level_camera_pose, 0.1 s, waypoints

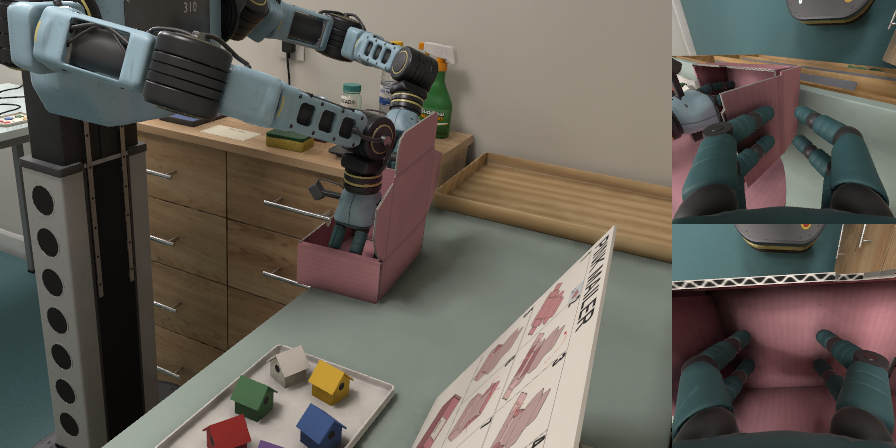R 61 496 1004, 0 100 0, 45 0 89, 68, tips 19 -42 131, 19 41 131, -19 43 131, -19 -42 131. L 119 410 1168, -17 85 -50, 37 53 76, 20, tips 19 18 131, 19 -18 131, -19 -18 131, -19 19 131. Base. Camera 1313, 2 39 92, 100 -5 0
R515624501500600500545500589068t500500500i500500500m500500500r500500500 L530603542483585450537553576020t500500500i500500500m500500500r500500500 B500500500

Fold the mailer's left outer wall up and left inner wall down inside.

R515627500500600498545502589065t499500500i500497502m500498500r500501500 L530602540485587453538549579056t500519500i500475500m500481501r500518500 B500501500
